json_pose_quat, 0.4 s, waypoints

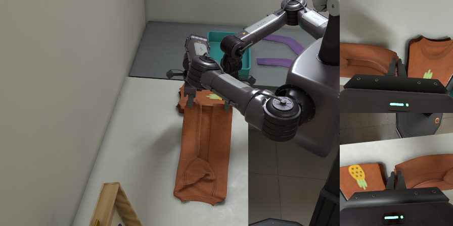R 438 -90 105, -2 3 -100, -53 84 4, 6. L 566 -11 106, -2 3 -100, 54 -84 -4, 4. Base. Camera -263 1060 1245, 50 -56 -66, -76 -65 -1
{"right": {"position": [0.438, -0.090, 0.105], "rotation": [0.006, 0.278, -0.960, -0.020], "gripper": 0.006}, "left": {"position": [0.566, -0.011, 0.106], "rotation": [0.018, -0.960, -0.279, 0.006], "gripper": 0.004}, "base": [0.000, 0.000, 0.000]}

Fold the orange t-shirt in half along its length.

{"right": {"position": [0.441, -0.096, 0.139], "rotation": [0.004, 0.278, -0.960, -0.008], "gripper": 0.004}, "left": {"position": [0.569, -0.015, 0.140], "rotation": [0.007, -0.960, -0.278, 0.004], "gripper": 0.000}}
